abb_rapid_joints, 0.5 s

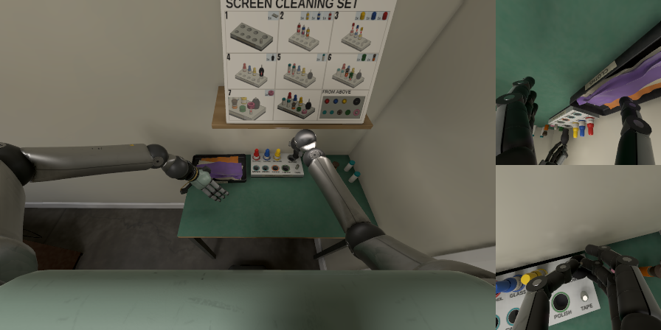R joints 23 16 -23 84 4 -70 118, 710 -254 133, 58 -20 -79, -20 -97 9, 2, tips 0 -8 143, 23 20 147, 0 11 148, -23 19 147. L joints 76 49 -112 104 -33 -11 -13, 517 150 94, 23 -39 -89, 85 52 -1, 126, tips 0 75 145, 23 -74 147, 0 -74 147, -23 -74 147. Torso joints 867. Base. Head 0 54. Camera 128 1 784, 58 0 -81, 0 -100 0
T_ROB_R: MoveAbsJ [23.1,15.7,-23.0,84.0,4.3,-70.1,118.2], vmax, fine, tool0;
T_ROB_R: g_MoveTo 1.7;
T_ROB_R: Set_thumb [0.0,-8.3,143.1];
T_ROB_R: Set_index [23.0,19.5,147.1];
T_ROB_R: Set_middle [0.0,11.2,147.9];
T_ROB_R: Set_ring [-23.0,19.5,146.8];
T_ROB_L: MoveAbsJ [76.4,49.0,-112.1,103.7,-32.5,-11.1,-13.0], vmax, fine, tool0;
T_ROB_L: g_MoveTo 126.1;
T_ROB_L: Set_thumb [0.0,75.4,144.9];
T_ROB_L: Set_index [23.0,-73.8,146.6];
T_ROB_L: Set_middle [0.0,-73.8,146.8];
T_ROB_L: Set_ring [-23.0,-73.9,146.7];
Set_torso [867.3];
Set_base [0.0,0.0,0.0];
Set_head [0.1,54.3];

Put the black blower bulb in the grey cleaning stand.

T_ROB_R: MoveAbsJ [23.7,14.7,-25.4,82.8,5.5,-69.3,118.1], vmax, fine, tool0;
T_ROB_R: g_MoveTo 0.0;
T_ROB_R: Set_thumb [0.0,-0.1,139.5];
T_ROB_R: Set_index [23.0,19.4,147.1];
T_ROB_R: Set_middle [0.0,-2.5,142.5];
T_ROB_R: Set_ring [-23.0,19.9,146.5];
T_ROB_L: Set_thumb [0.0,75.0,145.2];
T_ROB_L: Set_middle [0.0,-73.2,147.2];
T_ROB_L: Set_ring [-23.0,-74.0,146.8];
Set_base [-0.1,0.0,0.0];
